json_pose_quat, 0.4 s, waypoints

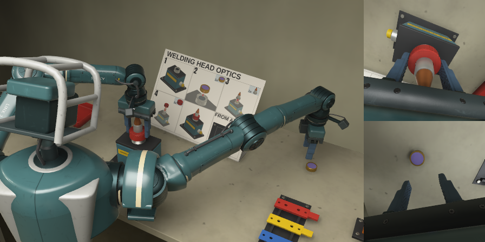R 408 -718 93, 1 1 -100, -100 6 -1, 54. L 390 -148 148, 1 0 -100, 31 95 0, 57. Base. Camera -704 -343 999, 81 4 -59, 6 -100 2
{"right": {"position": [0.408, -0.718, 0.093], "rotation": [0.007, -0.687, 0.726, -0.002], "gripper": 0.054}, "left": {"position": [0.390, -0.148, 0.148], "rotation": [0.004, 0.159, 0.987, -0.001], "gripper": 0.057}, "base": [0.000, 0.000, 0.000]}

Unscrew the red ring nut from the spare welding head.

{"left": {"rotation": [0.005, -0.277, 0.961, -0.004], "gripper": 0.047}}
